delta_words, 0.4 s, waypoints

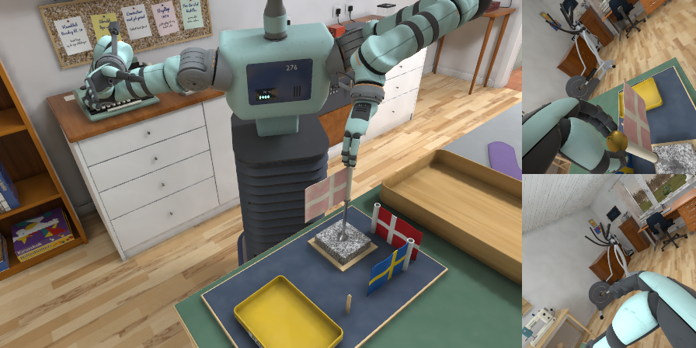R -295 240 653, 76 9 -65, -65 11 -75, 81, tips 13 -10 103, 18 89 104, 3 90 105. L 168 406 626, 0 100 0, 37 0 93, 27, tips 13 -20 104, 20 -59 105, 5 -60 104. Base. Camera 689, -4 57 82, 100 6 0

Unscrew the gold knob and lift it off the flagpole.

R right 0 tipaway 0 L down 2 tipaway 0 close 3t500498500i500502500m500502500 B500500500
